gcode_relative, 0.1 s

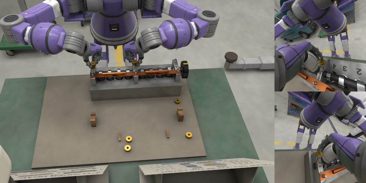R 352 -104 152, 0 0 -100, -82 57 -1, 19, tips 14 31 124, 24 64 125, 6 64 125, -10 41 64. L 355 84 152, 1 0 -100, 77 64 1, 26, tips 16 -27 124, 25 -68 126, 6 -68 125, -10 -40 62. Base. Camera 1259 4 1001, -65 7 -76, 9 100 1

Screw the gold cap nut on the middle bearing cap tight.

T1 G91 G1 X-0.4 Y0.6 Z-0.1 A0.3 B0.1 C-0.6 S3.6
T1 M100 (index) -0.1 -1.4 -0.7
T1 M100 (ring) 0.0 0.1 -1.7
T2 G91 G1 X-0.1 Y0.4 Z-0.2 A0.1 B0.0 C0.6 S29.1
T2 M100 (index) 0.1 -1.0 -0.1
